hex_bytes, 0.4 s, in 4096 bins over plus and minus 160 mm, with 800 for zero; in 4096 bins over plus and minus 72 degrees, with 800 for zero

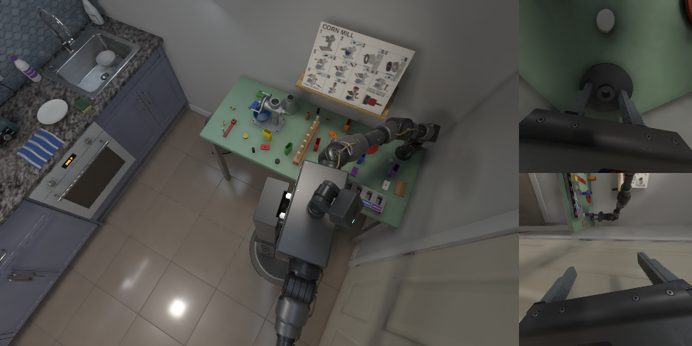R 354 1055 -218, 49 24 84, -5 -95 30, 110. L 802 1467 727, 0 100 0, -28 0 96, 48. Base. Camera 1489, -4 92 38, 100 5 0

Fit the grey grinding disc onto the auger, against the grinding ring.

8008008008008008000007F980380280E800800EC8800800800
